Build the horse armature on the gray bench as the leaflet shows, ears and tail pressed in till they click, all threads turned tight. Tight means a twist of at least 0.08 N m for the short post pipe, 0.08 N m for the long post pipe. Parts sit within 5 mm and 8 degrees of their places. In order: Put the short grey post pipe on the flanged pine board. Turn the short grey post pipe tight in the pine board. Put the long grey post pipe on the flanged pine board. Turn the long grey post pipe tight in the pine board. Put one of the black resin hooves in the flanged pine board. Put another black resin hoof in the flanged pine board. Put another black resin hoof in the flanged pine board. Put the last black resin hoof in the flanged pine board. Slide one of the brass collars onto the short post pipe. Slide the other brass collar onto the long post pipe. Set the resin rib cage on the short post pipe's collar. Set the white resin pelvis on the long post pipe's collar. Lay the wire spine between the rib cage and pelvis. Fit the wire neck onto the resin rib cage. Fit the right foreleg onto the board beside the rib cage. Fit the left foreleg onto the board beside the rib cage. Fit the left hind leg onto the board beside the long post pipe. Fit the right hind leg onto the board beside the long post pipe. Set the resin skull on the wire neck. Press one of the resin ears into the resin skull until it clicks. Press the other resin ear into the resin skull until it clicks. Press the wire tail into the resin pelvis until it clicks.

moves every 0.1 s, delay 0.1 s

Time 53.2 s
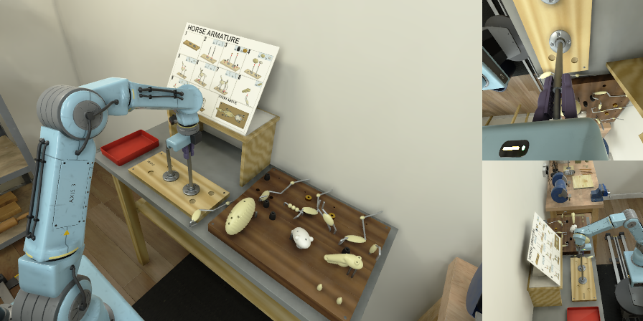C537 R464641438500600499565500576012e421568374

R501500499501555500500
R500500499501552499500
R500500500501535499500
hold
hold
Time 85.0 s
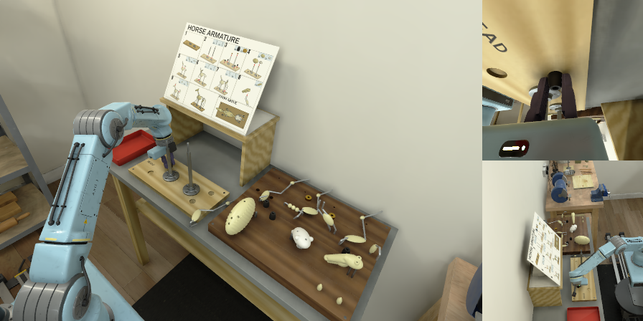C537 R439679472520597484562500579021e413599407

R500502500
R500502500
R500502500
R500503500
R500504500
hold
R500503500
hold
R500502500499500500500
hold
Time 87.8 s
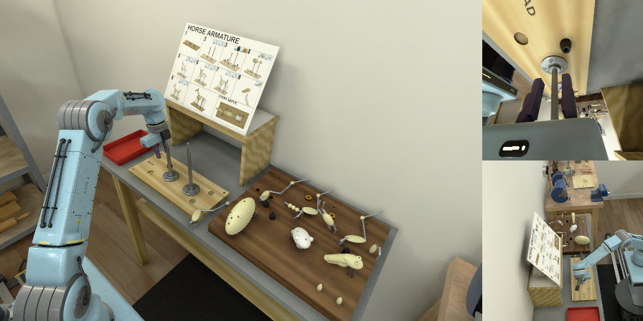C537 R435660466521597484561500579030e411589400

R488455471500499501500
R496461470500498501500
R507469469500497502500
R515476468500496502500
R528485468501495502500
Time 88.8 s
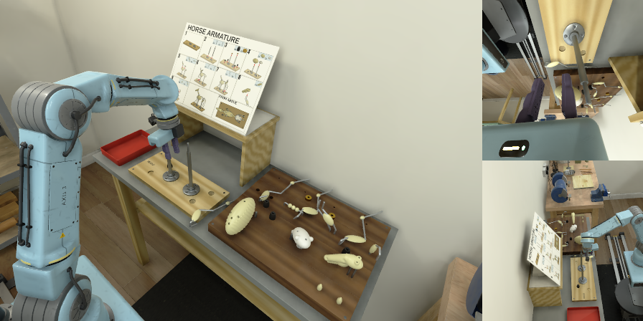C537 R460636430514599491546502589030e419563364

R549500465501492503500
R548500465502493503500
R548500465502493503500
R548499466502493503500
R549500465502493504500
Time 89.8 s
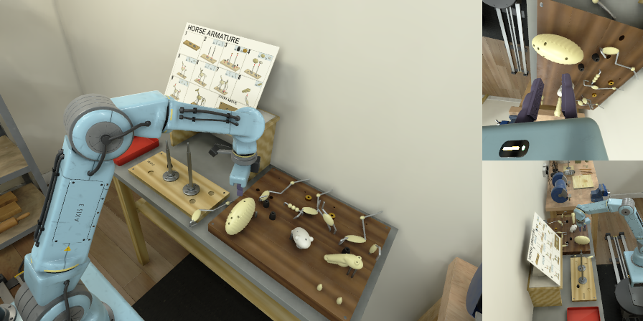C537 R513637396502600499519501598033e445566357

R535520499501497501500
R534528508501498501503
R532535518
R530538525
R524537524
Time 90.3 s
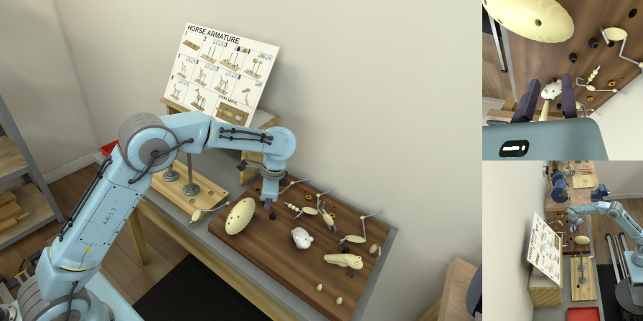C537 R530651401499600500515500599036e459577364

R518535520
R511529513
R504523506501500499503
R501514502
R500505501500500500500
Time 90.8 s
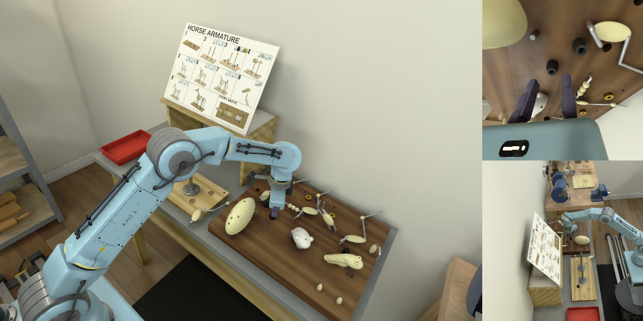C537 R537667408500600501515500599039e469590372

hold
hold
hold
hold
R499508498500499500497
R498516496499499499490
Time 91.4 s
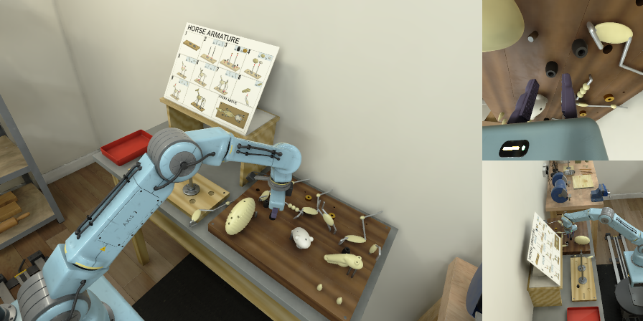C537 R537667408500600500515500599039e469590372

R498518495
R498513496
R499507497
hold
hold
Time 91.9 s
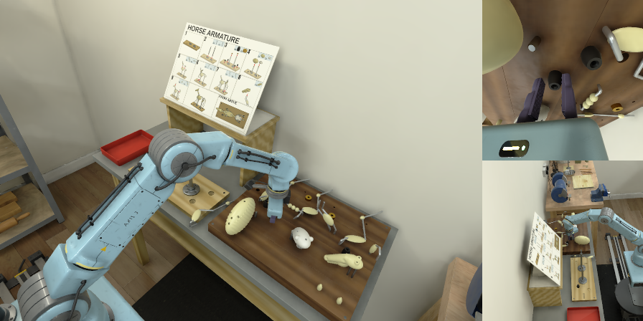C537 R536674406501600499514500599029e470591372

R500500500500500500471
hold
hold
hold
hold
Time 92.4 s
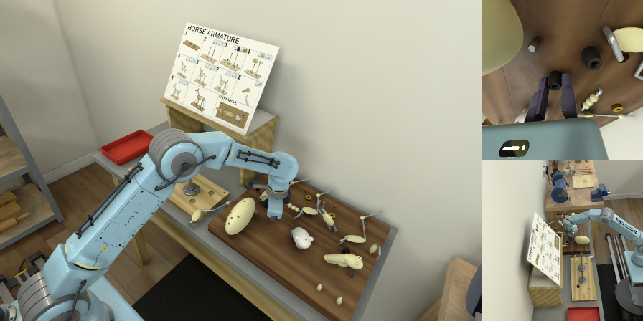C537 R536674406501600499514500599020e470591372

hold
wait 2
R500491500
R499481499
R494473494
R488469488500499500500
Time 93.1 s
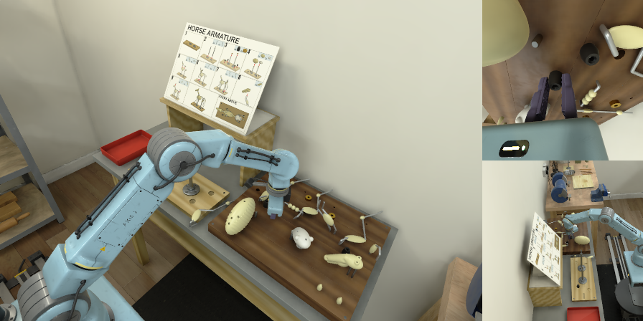C537 R535668406501600499514500599020e467587370

R480465481
R474463476500499501500
R469463476499497501500
R465466480499495501500
R462473491500493500500
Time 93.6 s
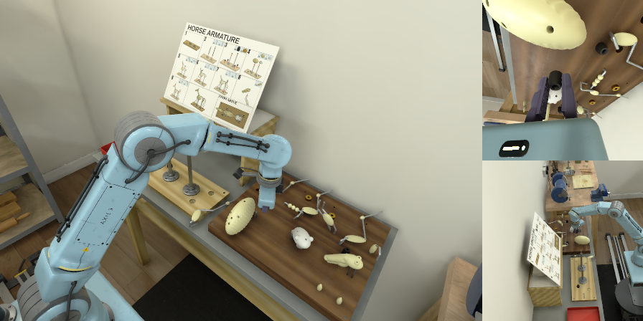C537 R524651395501600499512500599020e456574361

R459479499500491500500
R454488511499488501500
R449494520499485501500
R447498525500483500500
R446499527500482500500
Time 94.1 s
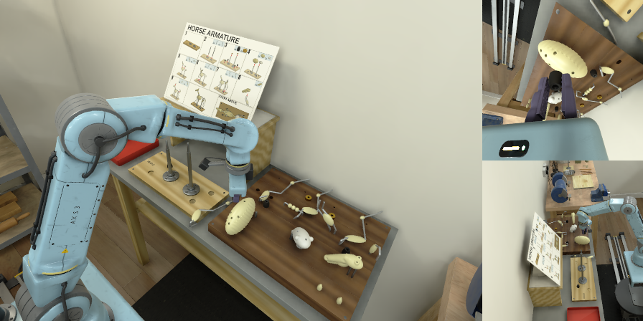C537 R501642396500600499492501600020e439563353

R446499528500483500500
R445500529500482500500
R444500529500482500500
R445500529500482500500
R445501528500482501500
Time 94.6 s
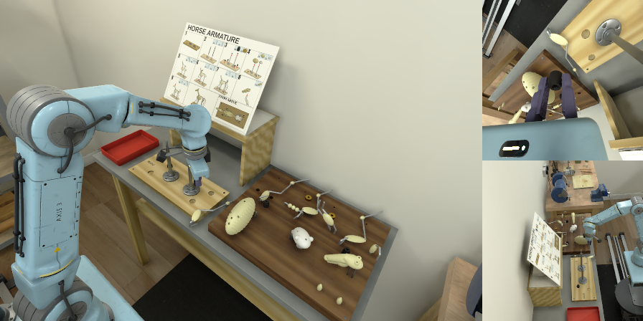C537 R470641410501600499459501591020e426559350

R446500528500483501500
R447500528500483500500
R445500529500482500500
R446500528500483501500
R447500527500483501500
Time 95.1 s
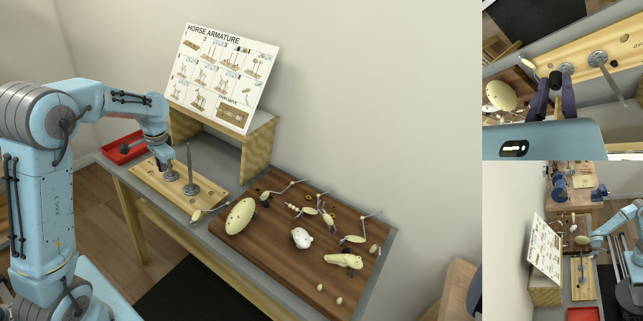C537 R440642424502600499431502572020e419559353

R449502528501483500500
R453504528501484500500
R465510527500487501500
R476516527500489501500
R489524528500492500500
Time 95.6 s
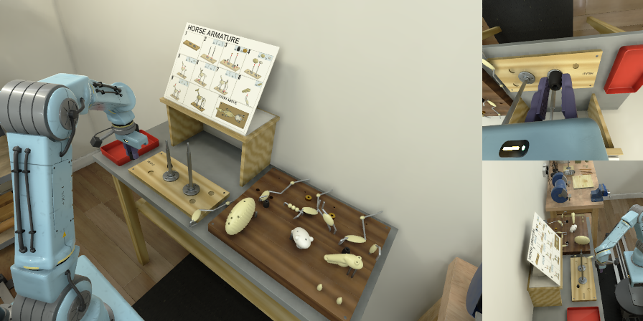C537 R412645440501600500412501547020e415564367

R499531529500495500500
R510539531501497500500
R518543531501498500500
R519543527
R516539521
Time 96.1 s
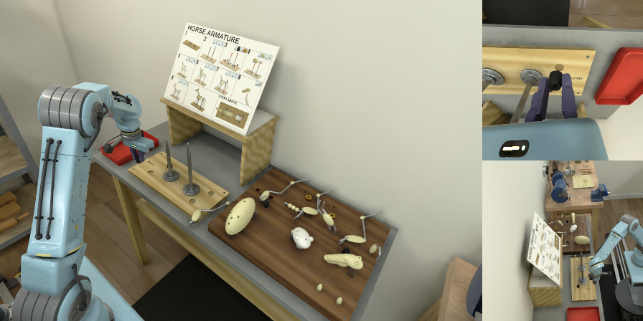C537 R414661454501600500408501539020e417573383

R510531512
R506523506
R503513502
hold
hold
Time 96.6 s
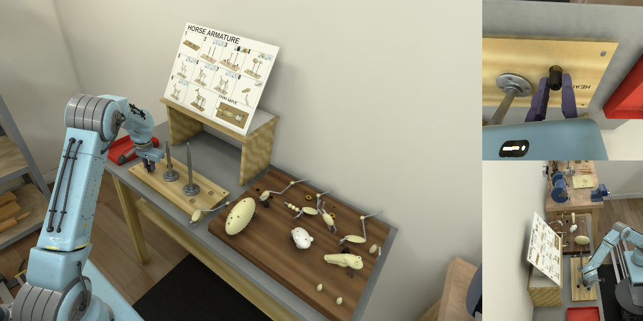C537 R418676461501600500408501539020e420582393

hold
hold
R500502499
R499504499
R499505499
R500505499499499500500
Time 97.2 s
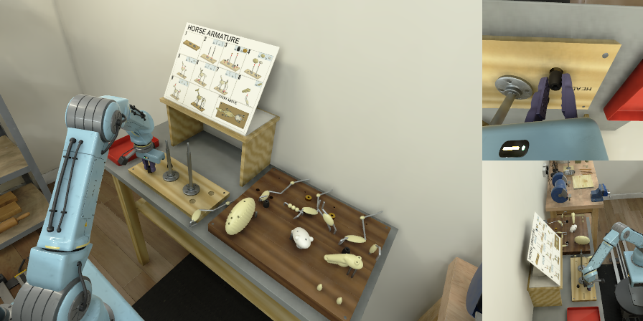C537 R418677461501600500408501540020e420582393

R500505500
R500505500500500500500
R500504500
R500504500
R500503500
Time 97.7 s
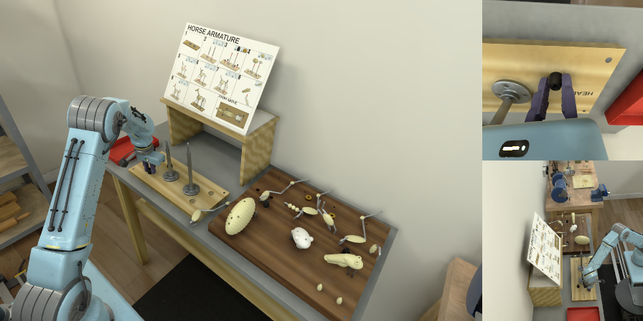C537 R418680461501600500408501539020e420584394

R500500500
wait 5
R500500500500500500510
hold
hold
hold
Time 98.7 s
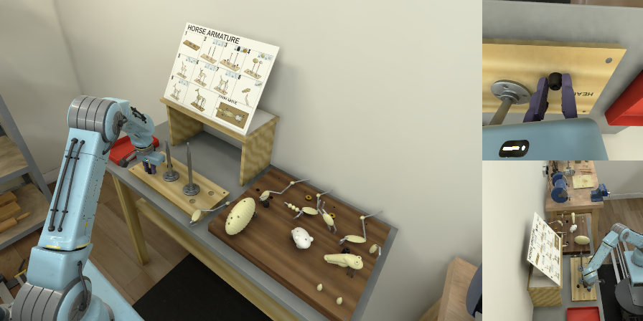C537 R418680461501600499408501539027e420584394

hold
R499497500
R498491501
R498483500
R500478497
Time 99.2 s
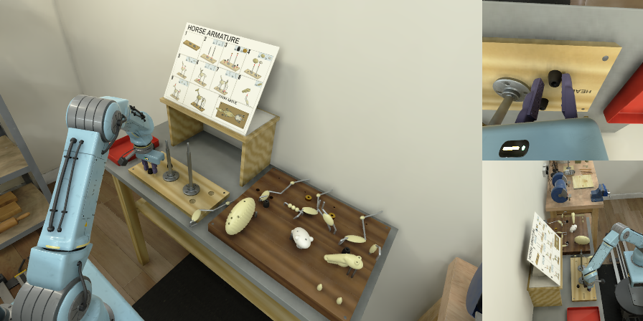C537 R417678461501600499408501539030e420583394

R504477489
R509480481501500500500
R514480470
R517477460501500499500
R520475454501500499500
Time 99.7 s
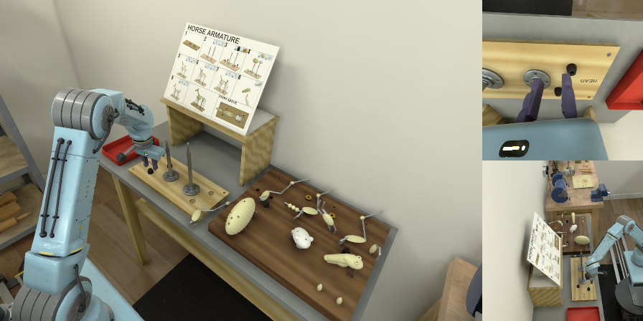C537 R422666450501600501408501539030e421574383

R522475453502500499500
R527478454
R532480454501500499500
R537485458501500499500
R541488461502500499500
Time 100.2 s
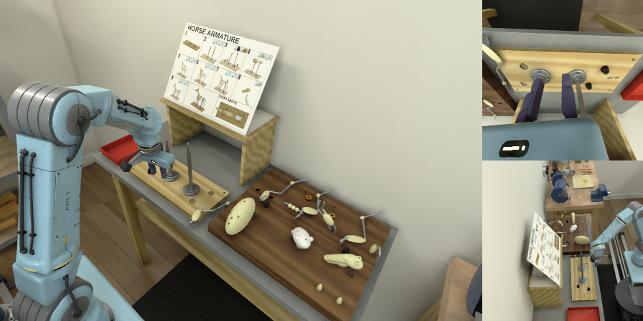C537 R440653424503600505408501539030e422560355

R546493464502500499500
R549496467502500499500
R551499470502500498500
R550500471
R552500470502500499500
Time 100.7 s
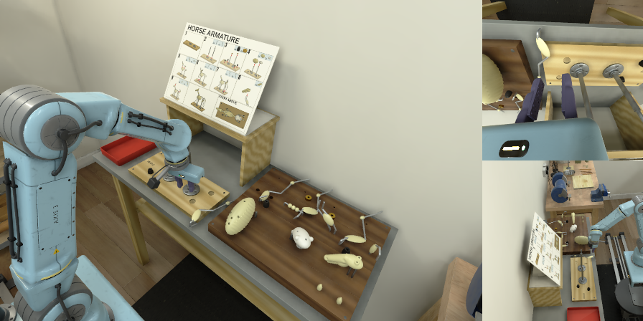C537 R464651408505600508408501539030e425558346

R552500470502500499500
R552500470502500498500
R551500471502500498500
R552500470502501499500
R552500470502500499500
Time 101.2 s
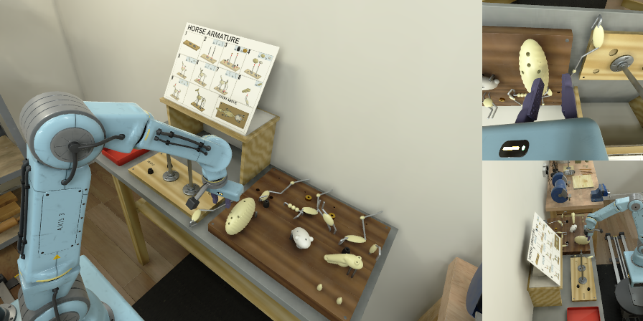C537 R493651393506599512408501539030e435559344

R550500470502500499500
R550500470502500498500
R553501471502500498500
R553502474502501499503
R555504478502501499500
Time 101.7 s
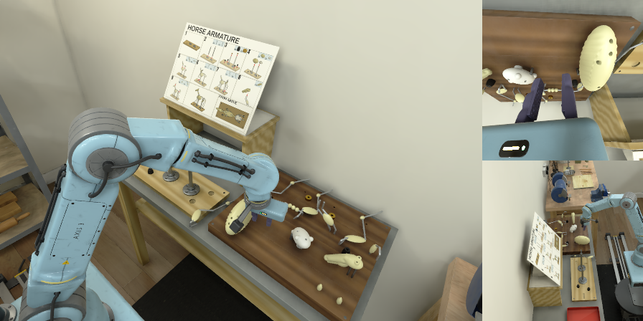C537 R525651378508598516408501539031e454566341

R556506482503500499500
R556507487
R557508491502500499500
R557511496502500498500
R556512499
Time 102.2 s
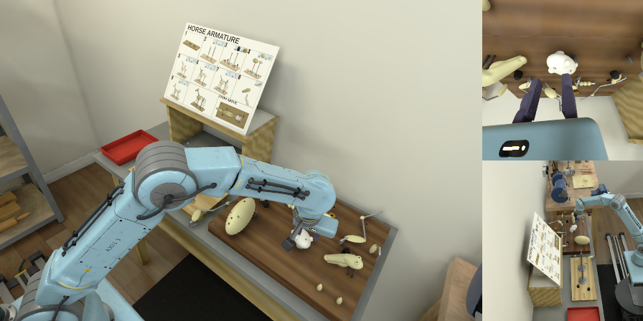C537 R553655372508598520408500539033e473578341

R551511501502501499504
R543510501
R538508500502500499500
R531511502
R524513501
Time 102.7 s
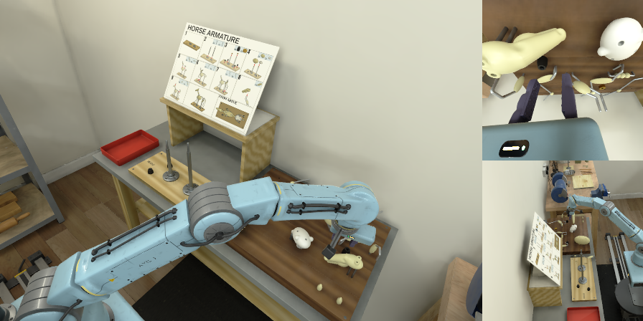C537 R580661373509597523408500539037e496607343

R514516501
R507518500
R502511500
R501504500
hold
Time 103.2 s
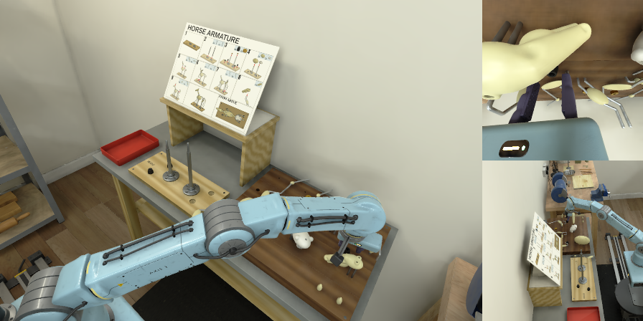C537 R584667374510597523408500540037e500615343

hold
R502508501500500499500
R504515501501500499491
R505517500
R504513499
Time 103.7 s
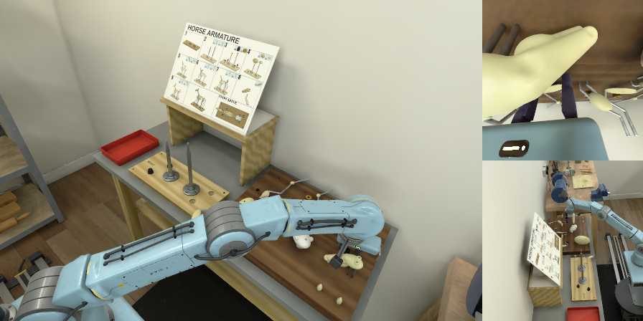C537 R585672374510597524408500540028e501618343

R502507499
hold
R500501500
R500501501500500500472
hold
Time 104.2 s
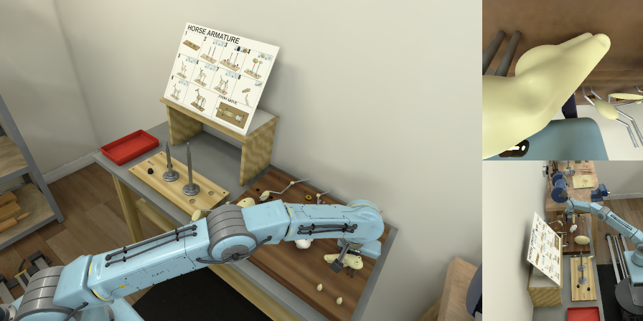C537 R586674374511597524408500540028e501619343

hold
hold
hold
hold
hold
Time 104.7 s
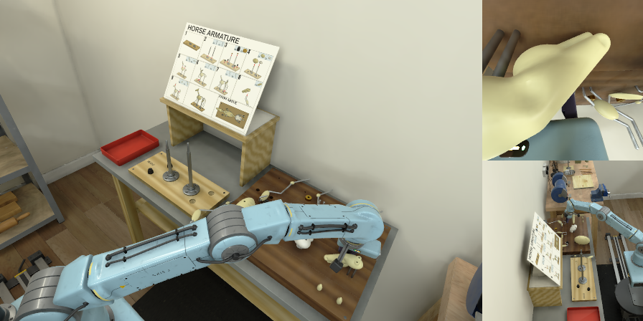C537 R586674374511597524408500540021e501619343

hold
R500490500
R498481501
R493477504
R486480509500499500500
R476480516500498500500
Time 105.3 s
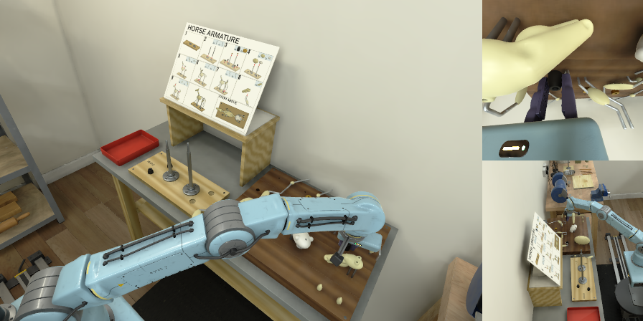C537 R584667375511597524408500539021e500615343

R467480522499497500500
R459479527499497500500
R454477530500497500500
R451476531500496500500
R451476531500496500500
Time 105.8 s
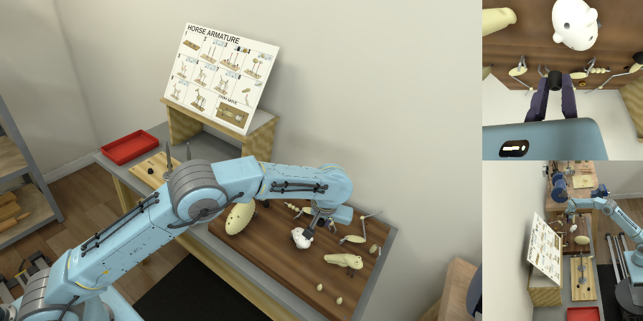C537 R562655388510597524406501534021e485592347

R451479531500497501500
R450481532500496501500
R449489533500496500500
R449497533500496500500
R449506533500496500500
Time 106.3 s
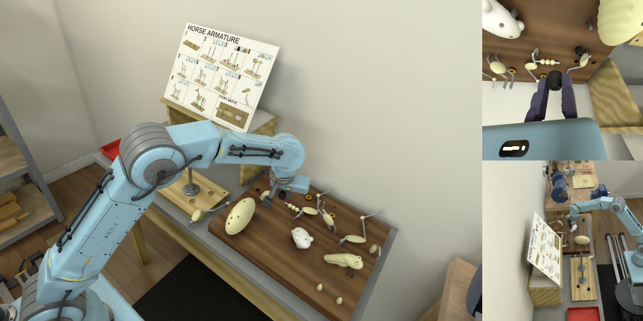C537 R534646404508596525404501528021e465575351

R451514533500497500500
R452521532500497500500
R453524531500496500500
R453526530500497500500
R453527530500497500500
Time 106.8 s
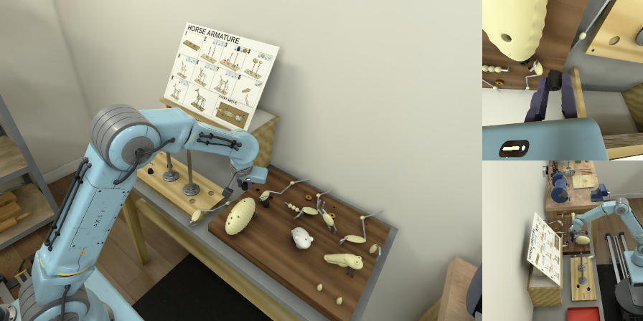C537 R504658422507596526402502520021e451569358

R453527531500496500500
R455526529500496500500
R463524524
R474520517500499500500
R484520510500499500500
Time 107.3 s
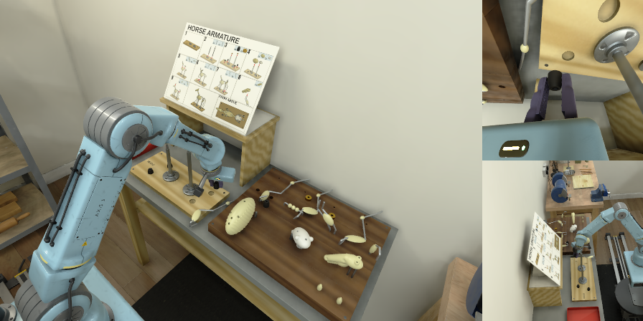C537 R483670434506596526401502516021e446571366

R492519505500499500500
R497513502
hold
hold
hold
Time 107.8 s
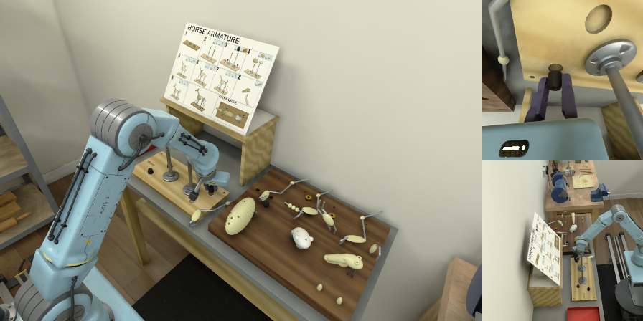C537 R480676436505596526401502515021e446574371

R500501500
R500502499
R500504499500500501500
R499505499
R499506499500500501500
R500505499
